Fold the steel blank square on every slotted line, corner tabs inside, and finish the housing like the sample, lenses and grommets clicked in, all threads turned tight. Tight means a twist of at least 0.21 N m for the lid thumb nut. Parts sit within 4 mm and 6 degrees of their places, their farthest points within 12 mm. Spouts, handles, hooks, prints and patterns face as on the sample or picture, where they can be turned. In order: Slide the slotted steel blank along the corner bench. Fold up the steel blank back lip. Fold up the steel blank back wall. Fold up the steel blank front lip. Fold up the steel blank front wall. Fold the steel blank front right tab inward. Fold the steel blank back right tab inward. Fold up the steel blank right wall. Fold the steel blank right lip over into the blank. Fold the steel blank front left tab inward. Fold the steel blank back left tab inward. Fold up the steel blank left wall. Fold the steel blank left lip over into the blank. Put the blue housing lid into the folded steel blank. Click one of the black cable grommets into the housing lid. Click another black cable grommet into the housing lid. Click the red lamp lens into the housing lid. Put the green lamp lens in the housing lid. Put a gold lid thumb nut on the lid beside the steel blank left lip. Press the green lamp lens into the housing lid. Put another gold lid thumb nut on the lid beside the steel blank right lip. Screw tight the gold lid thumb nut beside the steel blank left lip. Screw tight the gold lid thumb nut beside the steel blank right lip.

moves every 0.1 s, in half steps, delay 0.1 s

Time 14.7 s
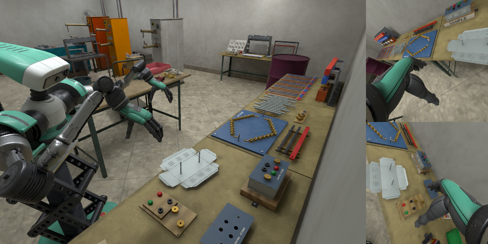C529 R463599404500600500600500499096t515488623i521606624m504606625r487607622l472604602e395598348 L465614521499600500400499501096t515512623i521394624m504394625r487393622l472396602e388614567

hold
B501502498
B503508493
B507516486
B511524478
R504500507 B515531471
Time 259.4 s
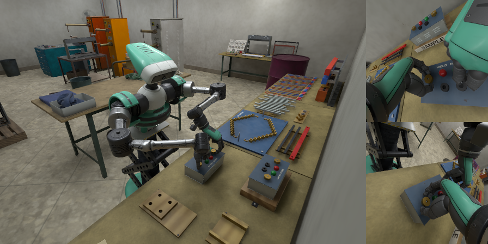C529 R517661437500600500515500599032t515523625i524570625m507571625r490540566l479539560e435617421 L536661464500600500405500532029t516474624i524430625m507430625r491461562l479461555e554609547

Ri500496500m500495500 L503500500i500506500m500505500
R500500500i500496500m500496500 Lt500497499i500502499m500501499
Rt500503499i499499500m500498499r500500499l500500499 Lt501492498i500502499m500501499r500500498l500499498
Rt501509497i499497499m499497498r500500497l500500498 Lt501488497i499503499m499503498r500500497l501500497
Rt501513496i499494498m499494497l500500497 Lt501488497i499504499m499504498r500500497l501499497
Rt501510497m500495498r500500497 Li499505499m500505498r500500497l501499497
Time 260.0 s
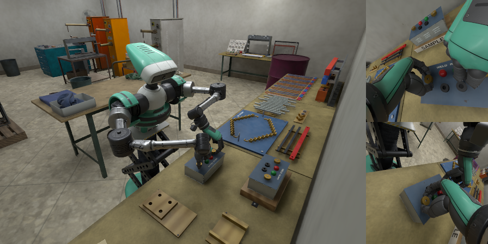C529 R517661437500600500515500599022t515530624i523567625m506565625r490540565l479539559e436617421 L536661464500600500405500532021t516471624i524435625m506434625r490460564l478461558e554610547

R498498501500508500500r500500497l501501497 L500498500500508500500t500487497i499506499r500500497
R499498498498546501500t501510498r500500497 L498498501500546500500r500500497l500500498
R497498497498588501500r500500497l501501498 L498498504500586500500r500499497l500500498e527502576
R496498498500610500500i499493499r500501497l500500498e402488485 L497500505500608500500m500506498l500500498
R494498499500614497500t502511497m499495499l500500498 L498500507500614500500r500499497l500499498
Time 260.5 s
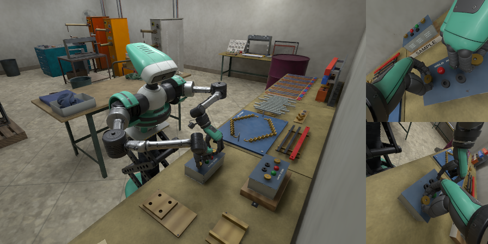C529 R517661437499600499545501589020t514531624i524567625m507565624r490540560l479540555e428617419 L537661464500600501419500559020t516470624i523435625m506434624r490460560l479460554e557610555

R496500501500608497500i499492498r500501497l500500498 L499500506500608500500e514514577
R497500503500600500500m500494498l500501498 L499500506497602500500
R498500504500596500500t502510497m500495498r500501498 L501500504498598501500t499489497i499508498r500499499l500499499
R500500503499596498500t503509497i498493498r500501499 L505500503498596501500
R503500503499596498500r499502499 L506500501500596500500
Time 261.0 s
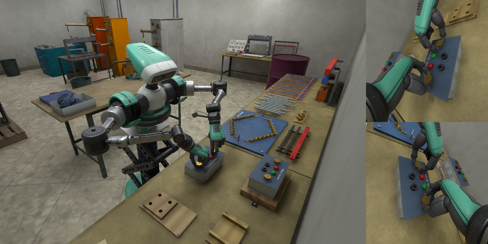C529 R516661437499600500599501516019t514531624i524566625m506564625r490541557l478541551e410613419 L536661465500600501501499600020t516469624i523434626m507434625r490459557l478459552e560613571

R504498502500600500500t503511497 L504500499500600500500
R504500499500604500500t501508498i499494499m500497499r500501500 L500500497500604500500t499492497i500506498m499505498r500499499e490522438
R506500498500610500500t500503500i500498500m500499500r500499500 L499500496500608500500t500497499i500502499m500502499r500499500
R506498498497598500500t500501500i500501500m500501500 L496500495500596500500t501500500i500499500m500499500r500501500
R502498499498524501500t501500500i500502500m500502500r500499500 L497498497500524503500t501500500i500497500m501498500r500501500
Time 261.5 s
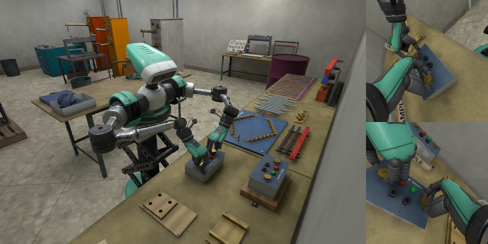C529 R517661438500600501573501432020t514530624i524566625m506563624r490542556l478541551e420611419 L537661465501600500580499561021t515471624i524435625m506434624r490457556l478458551e558620559

R500498500500440500500t502500499i500504500m500503500 L500496500500440500500t500500499i500497501m500497501e514488551
R494496502501400502500t502499499i500504500m500503500 L498496504500398500500t499501499i500496500m500497500
R494494502500394500500t500497500m500503500 L497494505498394501500t499503500i500496500m500496500
R498496501502396499500m500502500 L498496504498398501500e508464556
R499498498502400499500i500499500 L498498504498402501500t500503500i500499500r500501502l500501501
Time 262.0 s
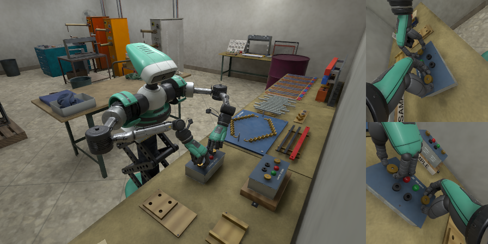C529 R517661438499600500594501465027t515528624i524571625m506568625r490541556l478541551e413612419 L537661465500600501550499587028t516473624i524430625m507430625r490458556l478458551e560617567

R499498496502404499500 L496500501498404501500m500501500r500501504l501502505e501488510
R500498497502404499500t500499500r500500502l500499501 L494500499498404501500t500502500l500501503e498520486
R502498499502402499500 L496500498500402500500r500501506l501502503
R502500499502396499500l500500501 L497500497500396500500l501502503
R502502499502390499500t501502500i500497500m500498500r500499508l501498508 L499500496500388500500t499498500i500503500m500502500r500500505l501501505
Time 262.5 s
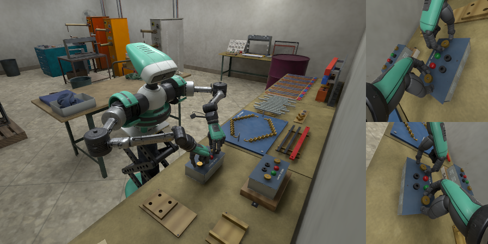C529 R517660437499600499587501550030t514525624i524570625m506570625r490541558l478541552e414615419 L536661465500600500466500594032t516476624i524429625m507429625r490460561l478460555e560615568

R503502500500386500500t501504500i500495500m500496500r500499508e599510509 L501500494500384500500t499496500i500505500m500504500e475494401
R501502502500392500500t501501500i500499500m500501500 L502500496503392500500i500505500
R501500502500430500500t501503499i500499499m500499499r500500501l500501501 L499500498502430499500t500497500i500505500m500504500
R500500500500480500500t501507498i499498499m500497499r500500498l500501498 L496500501502480499500t500497500m500504500
R497500500498542501500t501514496i499493498m500493498r500500497l501500497e461494491 L497500503503540500500m499501500l500500499
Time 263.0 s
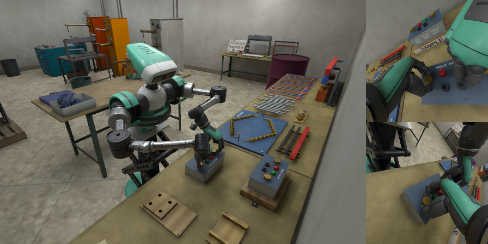C529 R517661437500600501516500599025t515528624i524567625m506569625r490540566l479539560e435618421 L537661464500600499405500532024t515473624i524435625m507434625r490460566l479461560e554615548

R496500498498588501500t501512497r500500497l501500497 L497500503503588500500t501492498i499503499m499503499r500500497l500500498e526496575
R496498498499610498500r500500497 L497500505500610500500t501488497i499506498m500505498l501500497
R496498498499614498500m500494499r500500497l501500498 L497500505500614500500m500505498r500500497
R496498501500610497500r500500497l500500498 L499500506500608500500t500489497i499510497m500507498r500500497l501499497e513510575
R497500503500602497500m500494498r500500497l500500498 L504500505500602500500e508498556
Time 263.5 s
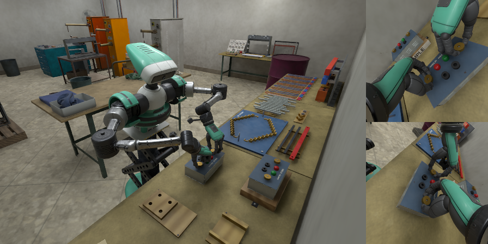C529 R517661437499600499576501566020t515531623i524566625m506567625r490540561l479539556e418617418 L536661464500600501448499586020t516470624i524434626m506435625r490460563l479461557e559616564

R498500501500598500500t502509498l500500498 L504500505500598500500r500500497l500500498
R500498503500596500500r500501498l500501498 L505500503498596501500r500500497l500500498
R501500502499598498500 L507500502498596501500
R503500500499600498500 L506500501500600500500t499490497r499499497l500499498
R504500499497604500500t500507498i499495499m500495499r500501499l500501499 L503502497500604500500t499492498i498508498m500505498r500499499e490520438
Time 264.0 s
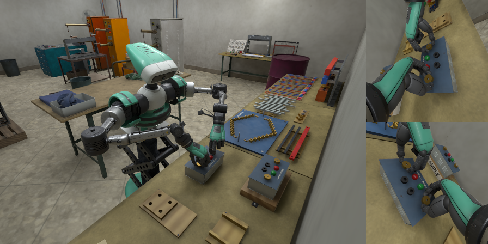C529 R516661438499600501598501483020t516531624i524567625m506567625r490541558l479540553e411613419 L536661465500600500534500594020t516469624i525434626m506435625r491460559l479460553e560618570

R505500496500610500500t500503500i500498500m500499500r500500499l501500500 L502502496501610502500t500497499i499503499m500502499r500500501l500500501
R505500496499598498500t499500500i500501500m500501500r500499500l500499501 L502500496501598502500t500501500i500499500m500499500
R502498499500522500500t500500499i500502500m500502500r500499501l500499501 L502500499501524502500t500501500i500499500m500499500
R500498500498440501500t501500499i500503500m500503500 L501498502500440500500t500501500i500498500m500498500e514490551
R497496503500400500500t501500499m500503500 L499494506500398500500t500502500i500498500m500497500
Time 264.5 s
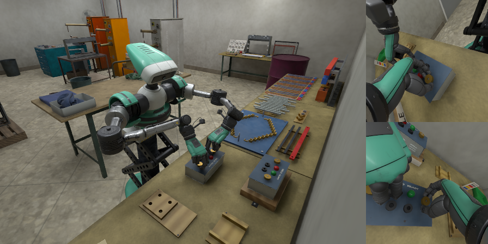C529 R518661437500600500562500422024t515528624i524567625m506567625r491540558l478540553e425613419 L537661464500600500588500547023t516471624i524433626m506434625r491460559l479460554e557622555

R494494505500392500500t500499500m500501500 L497492505498394501500t500503500i500497500m500496500
R496496501502396499500i500499500 L497496503498398501500
R499498498503400497500 L497498503498402501500
R497498497503402497500 L497498503498404501500t500502500r500500502l500500502
R500496497502400499500 L496498501498402501500t499502500r500501503l500500503
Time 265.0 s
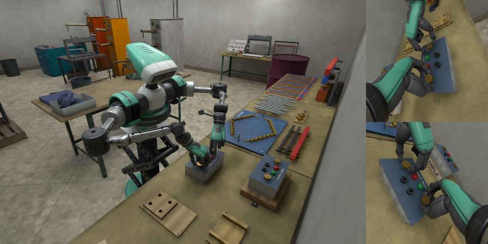C529 R517661437499600499600501499027t516528624i524569625m506569625r491540558l478540553e410615419 L537661465501600501517499599030t516474624i524429626m506430625r491460559l479460554e560616571

R503498497502398499500 L495498497498398501500r500502503l500500503
R503500497502392499500e565512500 L496500495500392500500r500500502
R502502499503388500500 L499502496500388500500r500500502l500500502
R503500500502386499500 L501502494500384500500t500501500e475488401
R503502503502396499500 L501500494500394500500r500500502
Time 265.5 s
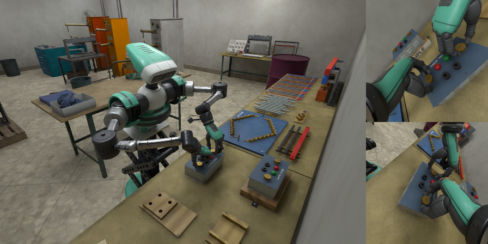C529 R517661437499600499559501581027t516527624i524569625m506569625r491540558l478540553e423618419 L536661465500600500431500572032t515476624i524429626m506430625r491461563l478460558e558613560

R501500502502436499500 L499498498502434499500r499499502l501501501
R500498500500476500500t500499500r500500501
Rt499497500i500501500m500501500r500500502l501499502e506490501 L497500503503496500500
L498500501
R500500500r500500502l501499502
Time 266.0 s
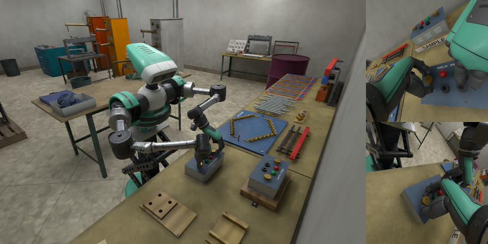C529 R517661437500600501514499599028t516526624i524568625m506569625r491540559l479539553e436619421 L536660464500600500405501530032t515477624i524429626m506430625r490460566l479461559e554612547

Rt500498500i500501500r500500502l500500502
Rl500500502
Rt500499501r499500505l500500504 Lt500501500i499502499
Rt500503501i500496501m500496501 Lt500496500i499507499m500505500
Ri500496500 Lt500496501i500505500
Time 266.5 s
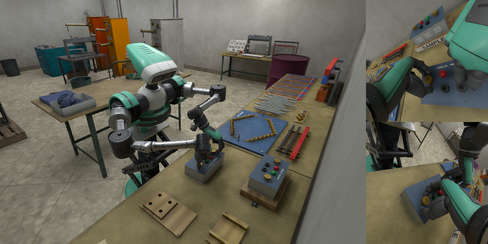C529 R517661437500600500514500599032t515523624i524570625m506570625r490540563l479539557e436619421 L536661464500600500405500530032t515477624i524430625m506430625r490460566l479461559e554612547

Rt500505500i500495500m500495500 Li500504500m500505500
Rt500502499i499498499m500499499 Lt500496500i500503500m500503500
Rt500506498i499497499m500497498r500500499l500501499 Lt500498499i500501499m500501499
Rt501510497i499495498m500495497r500500497l501500497 Lt500493498i499503499m500503499r500499498l500500499
Rt501511497i499493498m500494498l501500497 Lt501488497i499506499m500505498r500500497l500500497
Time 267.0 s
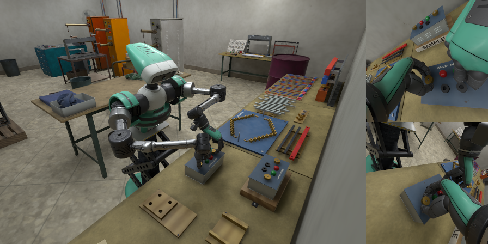C529 R517661437500600500514500599022t515530623i524566625m506567625r490540565l479539559e436619421 L537661464500600500405500530023t515472624i524435625m506435625r490460566l479461559e554612547

Rm500494498r500500497l501500497 Lt501487497i499506499m500506498r500500497l501500497
R500498500500528500500r500500497l501500497 L498500501500528500500i499507499m500507498r500500497
R500500497500572500500 L500502503500572500500t501487497i499508498r500500497l501499498e524498566
R499500498500602500500r500501497l500500498 L498502504500604500500l500500498
R497500500500610500500m499494498l500501498 L498502507500614500500r500500497l500500498
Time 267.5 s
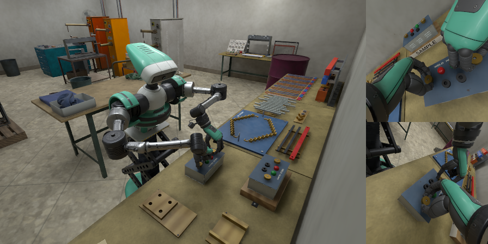C529 R517661437500600500545500589020t515531623i524565625m507566625r490540560l479539554e430619420 L536661464500600500420500559019t516470624i524436625m506436625r490460561l479460555e556612553

R497500500500608500500 L499502506500612500500l500500498e517512582
R497500500499602498500r500501498l500501498 L502502506500606500500t499490497i499507498r500499497l500499498e510504565
R497500503499598498500 L502502506500600500500t498492497i499506498m500505498l500499498
R498500501500596500500 L504502505500596500500t498493498m500506498e503510519
R500500503500596500500r500501499l500501499 L505502503500596500500t498492498i498508498r500499499l500499499
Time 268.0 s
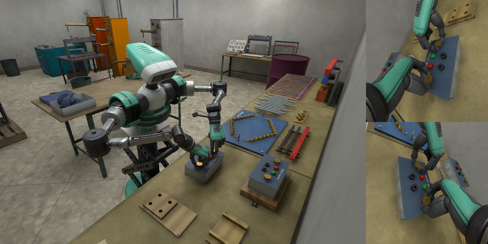C529 R517661437499600500598500518020t515531623i524565625m506566625r490541557l479540552e411616419 L536661465501600501503499600020t517469624i525435625m506435625r490459557l478460552e560614570

R501500502500598500500 L506502501500598500500t498490497i498509497m500508497
R503500500500600500500i499494499 L503502500501602502500t498491497m500507497
R506500498498604501500t500504499i500497499m500498499 L503502500501608502500t499496499i499504499m500503499
R505500496497606500500t499500500i500501500m500501500r500499500l500499500 L502502499501610502500t501500500i500499500m500499500r500501500l500501500e477512410
R503498497499548498500t500499500m500502500 L502500499501550502500t501501500i500498500m500499500
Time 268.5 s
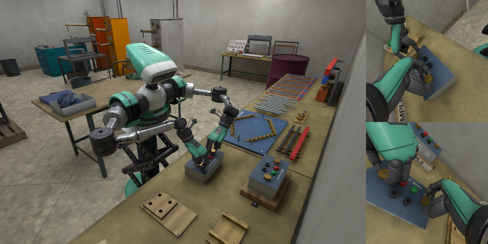C529 R517661438499600501575501434021t515529623i524564625m506565624r490542557l478541551e418614418 L537661465500600500581500559020t516470624i524435625m506435625r490459557l478459551e559620561

R502498499500464500500i500503500m500503500 L500500500500462500500t500502500i500498500m500498500
R498498501501410502500t501499500i500503500m500503500 L500498503500406500500t499502500i500498500m500498500
R495496504500396500500i500502500 L499494506498394501500t500504500i500497500m500496500e516470578
R496496501502398499500 L498494504498396501500
R497496497502402499500t500498500i500501500r500498503l501499503 L497496503498400501500r500500501l501500501
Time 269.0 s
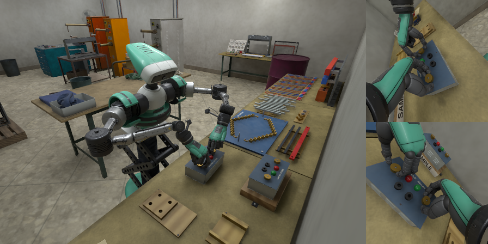C529 R517661438499600500596501472027t515527624i524569625m506569625r490541557l478540551e414615419 L537661465501600500546499589028t517473624i525430625m506431625r490460557l478460551e560618567

R499496496502404499500r500499502 L496498501500402503500t500501500e502486514
R500496497503404497500r500500502l500500503 L496500501500402503500t499501500r500500503l500500503e499516490
R502498499503402497500r500500501l500500501 L497500500500396500500i499501500r500501504l500501503
R503500497502396499500r500500501l500500501 L497500497500390500500t498502500r500500506
R503502497502390499500t500500501i500499501m501499501r500500507l501500505 L499500493500386500500t499499500i499503500m501502500r500500506l501501505
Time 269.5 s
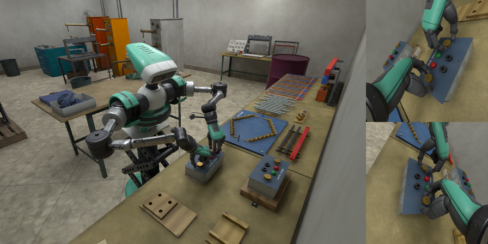C529 R517661437499600500583501556029t515526624i524569625m506570625r490540560l478539554e414618419 L536661465500600500458500591031t516475624i524429625m506430625r490460561l478460555e560615569

R503502500502388499500t500503501i500497501m501501501e594508510 L501500494500384500500t499496500i500505500m501505500
R503502503500394500500i500496500 L502500496502388499500i500505500m500505500
R503500503499430498500t500501500i499498500m500498500l500500501 L500500500502426499500i500505500m500505500
R500500503500476500500t500505499i499496499m499494499r500500499 L498500501503474500500t501500500i500501500m500501500
R497500500498534501500t501511497i499494499m499492498r500500497l500500497 L498500501503534500500t500495499i500502499m500502499r500500499
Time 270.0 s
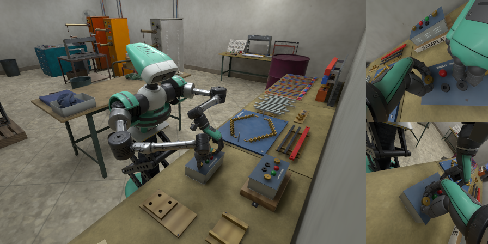C529 R518661437500600501517499599025t515528625i524566626m507569625r490540566l479539559e435620421 L537661464500600499405500530023t515473624i524436626m506435626r490460566l479461559e554615548

R496500498498582501500t501514496i499493498m500493498e422494484 L497500503502584499500t501490498i499504499m500504498r500500497l500500498e525496570
R496498498497608500500r500500497 L498500504502610499500t501487496i499506498m499506497l501500497
R496498498499612498500i499492498m500494498r500500497l501501498 L499500506500616500500t500489497r500500497
R497500500499608498500m500493498l501501498 L501500507500610500500t498489497i499508498m500507498r500500497l501499497e514508579
R496498501499602498500t503511497r500500497l501501498 L502500506500604500500r500500497
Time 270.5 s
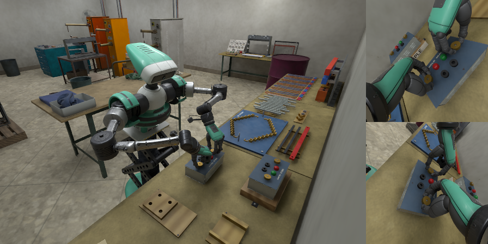C529 R517661437499600500581501559020t514531624i524566625m506566625r491540562l479540555e419619419 L536661465500600501454499589020t517470623i524436625m506435625r491460562l479461556e559616563

R497500503499600498500l500500498e462478501 L504500505500602500500m500508498r500500497l500500498
R498500501499598498500r499500497l500500498 L507500505498602501500r500500497l500500498
R500500500500598500500e507500499 L507500502498602501500
R502500499500600500500r500501498l500501498 L507500499500602500500
R503500497497604500500t501508498i499494498m500496498r500501499 L506500498500604500500t498493498i499506498m500506498r500499499l500500499
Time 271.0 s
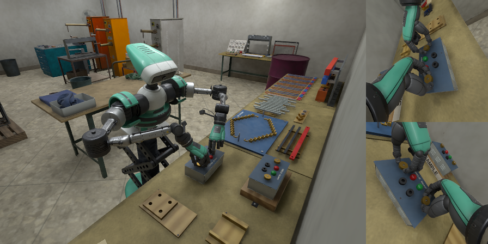C529 R517661438499600501597501475020t516531624i524566626m507565625r490540558l479541552e411616419 L536661465501600500543499590019t517469624i524436626m506435626r491460558l479460553e560620570

R505500496497608500500t500503500i500498500m500499500r500500501l500500501 L503500497500610500500t499498500i500502500m500502500r500499500l500500501
R505498496497590500500t499500500i500501500m500501500 L500500497501594502500t501500500i500499500m500499500r500500501l500500501e479502421
R503498497498514501500t500500499i500502500m500503500 L499498498501516502500t501501500i500498500m500498500
R500498500500436500500t501500499i500503500m500504500 L500498500500434500500t500501500i500497500m500497500
R495496504500400500500t501499499i500503500m500503500 L499496506498398501500t499502500i500497500m500497500
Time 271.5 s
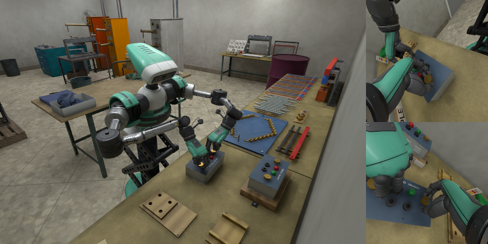C529 R518661437499600500571501430024t515528624i524567625m507567625r490540559l478541553e424616419 L537661464501600501583499556023t518471624i524434626m506433626r491460559l479460553e557623556

R494496505500396500500t500497500i500504500m500503500e436498501 L499494506498394501500i500496500m500497500e515474574
R497496503502398499500i500502500 L500496503498396501500
R499496498502400499500 L497498503498398501500i500499500
R499498496502400499500r500500501l500499501 L494498502498400501500t499502500i500499500r500500502l500500502
R502498496503398497500r500500502l500500502 L496498498498398501500t499503500r500500504
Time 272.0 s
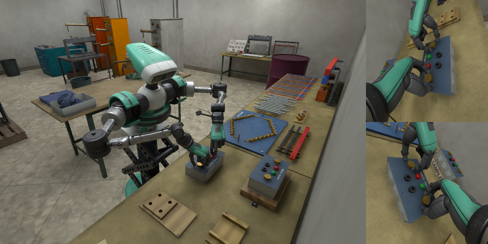C529 R517661437498600499599502513031t515526624i525571626m507571625r490540559l478541553e411617419 L537661466500600501504499600029t517473624i524430626m506429626r491460559l479460554e560617571

R503498497503396497500i499500500l500500502 L497498497498394501500t499502500m500501499
R503500497502394499500r500500502e569512502 L498500494500388500500i500501500l500500502
R503502500500390500500t500499501i500499500r500500502l500500501 L499500496500384500500t499501501r499500502
R503502503500388500500i500499500r500500502l500500502 L501502494500384500500t499501500l500500502
R503502503502408499500t500499500r500500502 L500502497502404499500t499501500r500500502l500500502
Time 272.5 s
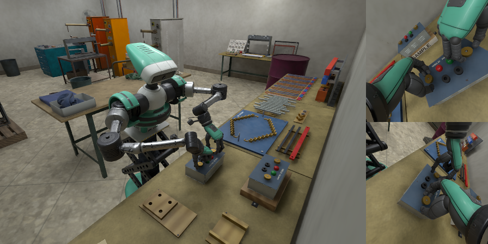C529 R517661437499600500546500589031t515525624i524571626m507571625r490540562l478540556e425621419 L536661465500600499419500558032t516476625i524430626m506430625r490460564l478460557e558614558

R501500502502450499500r500500502 L499500498503448500500r500500502
Rt500499500r500500502l500500501 Ll500500501
Rr500500502 Ll501500501
Rl501499502
Rr500500501
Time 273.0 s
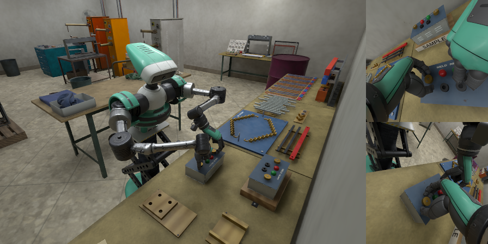C529 R517661437500600501516499599032t515523624i524570626m507571625r490540565l478540558e436622421 L536661464500600500404500529032t515477624i524430626m506430625r490460566l479460559e554615547

hold
hold
R503500500 L501500502
R506500501t500503500i500496500m500498501 L503502500t500497500i499504500m500502500
Rt500505500i500494500m500496501 L503502500t500495500i499506500m500505500
Rt500505500m500495500 L503500500i500506500
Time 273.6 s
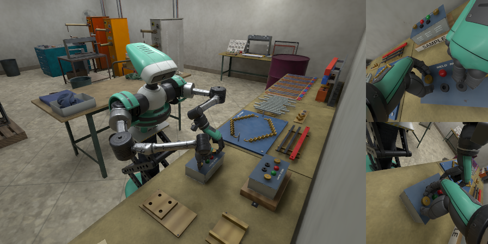C529 R518661437500600501516500599031t515524624i524569626m507570625r490540566l479539559e437622422 L537661464500600500404500529031t515476624i524431626m506430625r490460566l479460559e554615547

Rt500502499m500498499 Lt500496500m500505500
Rt501507499i499496499m499497499r500500499l500500499 Lt500497499i500502499m500500499
Rt501511497i499494498m499496498r500500497l500500497 Lt500492498i499504499m500501499r500499498l500500498
R500500500500508500500t501512497i499493498m500495498e492492496 L500500500500506500500t501488497i499505498m500503498r500500497
R499500498498544501500t501512497i499492498m500495498r500500497l501501498 L498498501500544500500i499505498r500500497l500500497e515492537
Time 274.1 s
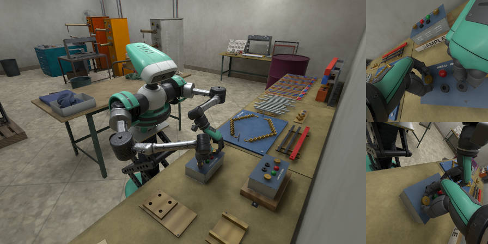C529 R518661437500600501517500599021t515529624i524565625m506565624r490540564l479540557e437622422 L537661464500600500404500529022t515472624i524436625m506435624r490460565l479460558e554615547

R497500497498586501500t501512497r500500497l501501498 L498498504500588500500t501487497i499507498m500504499r500500497
R497500497499608498500t502513497m500494499l501501498 L498498504499610498500i499508498m500505499r500500497l501499498
R496500498499612498500m500494498r500500497l500500498 L497498505499614498500i499509498r500500497l501499498e520506593
R497500500499608498500m500493498l500500498 L499498506500610500500i499510497r500500497l500499498
R497500503500602500500t503511497r500501497l500500498 L501500507500604500500t499489497l500500498
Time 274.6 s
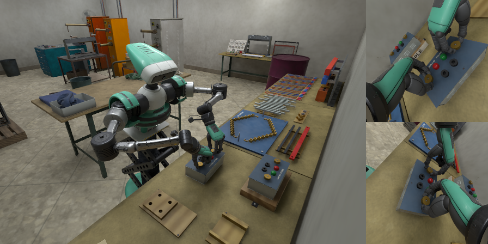C529 R518661437499600500582501557020t514530624i524565626m506566625r490540560l479541554e419620419 L537661465500600501455499590020t516470624i524435626m506435625r490460560l479459554e559616564

R498500501500600500500t502509497i499493498m500494498l500500498 L504500505498600501500r500499497l500500498
R500500503499598498500i499494498m500495498l500501498 L505500503498600501500
R501500502499598498500t502508498r499501499 L504500502498602501500
R503500500500602500500t502510497i498493498m499494498 L503500500500602500500i498511497r499499499l500499499
R504500499500604500500t501507498i499495499m499496499 L502500499500606500500t500494498i498507498m500503499r500499499e490516438
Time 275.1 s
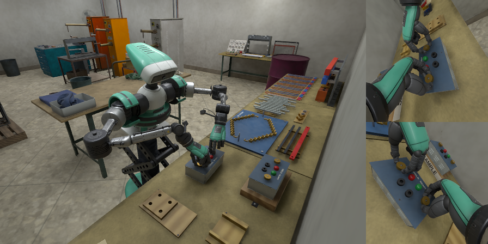C529 R518661438500600501596501472021t515529624i524564625m507565625r490541557l478542551e412617419 L537661465500600501543499590019t515469624i525434626m506436625r490459557l479459552e560620570

R505500496498608501500t500502500i500499500m500499500r501500500 L500500497500610500500t500499500i500502500m500501500r501500500l500501500
R505500496497584500500t500501500i500502500m501502500 L499500496498586501500t500501500i500499500m500499500r500501501l500501501
R503498497498506501500t500500499i500503500m501503500 L499498498501506502500t500501500i500499500m500498500
R500498503501430502500t501500499i500503500m500504500 L501498502501430502500t500501500i500498500m500497500e515488558
R494498502500396500500t501499499i500503500m500504500 L499496506500396500500t500502500i500497500m500497500
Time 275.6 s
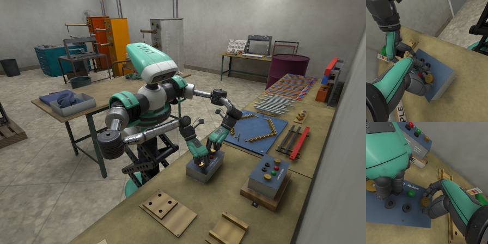C529 R519661437499600500571501430026t515526624i524566625m507566625r491541557l479542551e425618419 L538661465500600501581499559023t515471624i524433626m506434625r490459557l478459552e557623557

R494496502502392499500t500498500i500504500 L497494505498394501500t500504500i500496500m500497500
R497498500502398499500r499499502l500499501 L497496503498398501500
R500496497503402497500 L498498501498402501500e503482526
R500496497503402497500l500499501 L496500501498402501500t500501500i500500499m500499500r500500503l500500502e500514500
R502496496503398497500r500500501l500500502 L496500501500400500500t500501500i499501499r500501504l500500503
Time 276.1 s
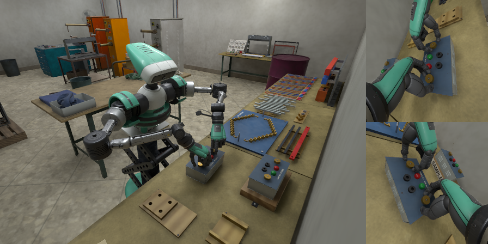C529 R517661437498600500599502513031t515524624i524570625m507570625r490540558l478541552e412619419 L537661466500600500502500600031t515475624i525428626m506431625r490459558l478459552e560617572

R503500497502394499500 L497500497500394500500l500501502
R503500497502390499500e571510504 L498498494500388500500t500501500r500500505l500500502
R502502499502388499500t500504500i499495500m499501500r500500507l501498506 L499502496500384500500t500496500i500504500m500504500r500499505l501501505
R503500500502386499500 L502500496500384500500
R503502503502406499500i500495500 L500500497502406499500t500496500i500504500m500504500e471494412
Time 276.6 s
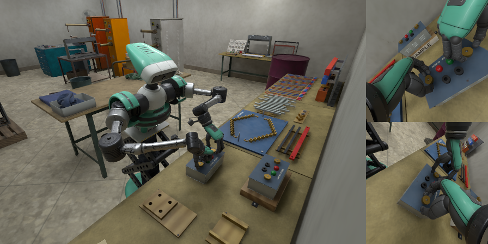C529 R518661437499600500545500590029t515526624i524569625m506571625r490540563l479539557e426622419 L537661465499600499418500557027t515474624i524431625m506432625r490460565l478461558e558619558

R501500502500450500500t500503501i500501500 L499500498502448499500t500501500i500504500m500503500
R499500498497506500500t500501500i500499500m500499500 L500500500503504500500t500499500i500499500m499500500
R499500498497562500500t501505499i499496499m500497500r500500498l500501498e440494485 L498500501503562500500t501493498i500501499m500502499r500500499l500500499
R496500498498598501500t501512496i499491498m500493498r500500497l501500497 L497500503502600499500t501491498r500500497l501500497
R496500498500612500500r500500497l501500497 L498500504502614499500t501491498i499503500m500503499e525500596
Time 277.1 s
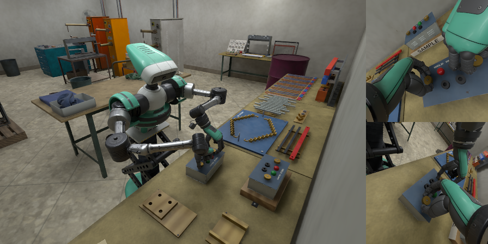C529 R518661437499600500541501591023t515530624i524567625m506569625r490540565l479539558e432623420 L537661464500600500416500554023t515472624i524434624m506435625r490459566l479461559e556618552

R497500500500612500500i499493498m500493498r500500497l501500497 L499500506500614500500m500505498r500500497l501500497
R497500500499608498500r500500497 L502500506500610500500t498493498i499504499m500506498r500500497
R498500501500604497500r500500497l500500498 L504502505500606500500t497492498i499506498m500507497r500500497l500500498
R500500500500602497500t501507498m500492498r500500497l500500498 L505502503498602501500m500508497r500500497l500500498
R500500500499600498500l500500498 L507500505498602501500r500500497l500500498
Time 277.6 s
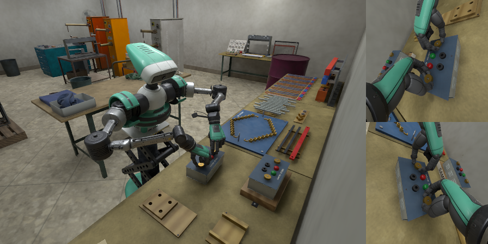C529 R518662438499600501598501519018t515534623i524564625m506569625r490540560l479539554e413619419 L536661465501600501499499600020t517469623i523434625m506434625r490460561l479461555e560620570

R502500499497602500500r500501498l500501498 L507502502500604500500l500499498e497514474
R502500496498606501500t501506499i499494499m499493498 L504502499500608500500t497494499m500507498r500500498l500500498
R501500494498612501500t500503499i499498499m500497499l500500501 L503500497501612502500t499498499i500503499m500503499r500499500l501500500
R502500493497608500500t499500500i500501500m500501500r500499501 L500502497501608502500t500501500i500499500m500500499r500500501l500500501
R501500494497542500500t499499500i500501500m500502500 L502500499501542502500m500499500
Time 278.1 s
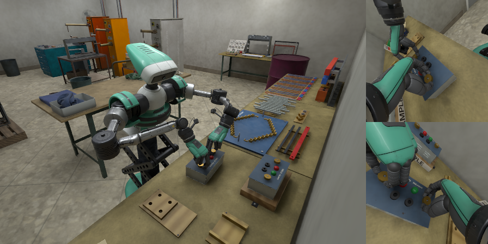C529 R518661438499600501573501432020t516532623i524565625m506569625r491541558l479540553e420619419 L537661465500600500581500558021t517469624i524433625m506433625r491459558l479460553e558624561

R499498498500454500500t499500499i500502500m500503500 L501498502500454500500t500502500i500498500m500498500l500500501e511492538
R496496501500404500500t500500499i500503500m500503500 L501496504500402500500t500502500i500497500m500498500
R494496502499392498500m500501500 L499494506498390501500m500499500
R496496501499394498500m500498500 L500496503498392501500
R499496498502396499500 L498498501498396501500
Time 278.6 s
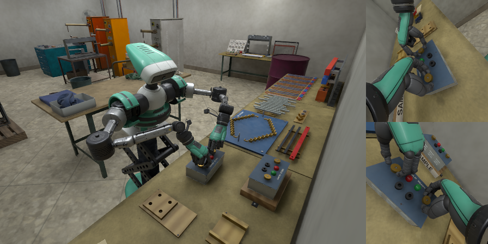C529 R518661437499600500597501475026t516530623i524569625m506572625r491540559l479539553e415619419 L537661465501600501542499591028t517471624i524429625m507429625r491460559l479460554e559622567

R500496497502398499500 L496498501498398501500
R500496497502398496500m500498500 L496498501498398501500i499502500
R502500499503396497500m500498500e544510500 L496498498498394501500
R503502497502392499500 L496500495500390500500m500501500
R504500499502390499500 L501500494500386500500i500502500
